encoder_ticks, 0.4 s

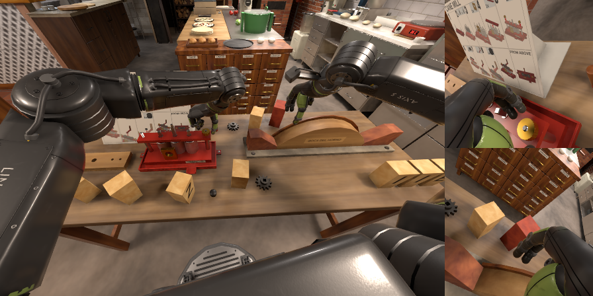R joints 124 76 -110 119 -108 78 -122, 457 -359 1004, 0 0 -100, 97 -26 0, 56, tips 15 11 124, 24 83 126, 6 82 125, -10 40 66, -21 39 59. L joints 105 -7 -102 73 77 -100 121, 517 -59 950, 0 -1 -100, -71 -70 1, 44, tips 15 -17 124, 24 -76 125, 6 -76 125, -10 -40 66, -21 -39 59. Torso joints 352. Base. Camera 99 -22 1318, 64 -15 -76, -23 -97 0
3458,2914,799,3398,820,2930,663,56,15,11,124,24,83,126,6,82,125,-10,40,66,-21,39,59,3239,1969,883,2874,2922,908,3423,44,15,-17,124,24,-76,125,6,-76,125,-10,-40,66,-21,-39,59,352,0,0,2048

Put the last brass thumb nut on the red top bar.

3458,2915,799,3398,820,2930,663,56,15,11,124,24,83,126,6,83,125,-10,40,66,-22,39,59,3205,1969,895,2873,2888,900,3426,45,15,-17,124,24,-76,125,6,-76,126,-10,-40,66,-21,-39,59,352,0,0,2048
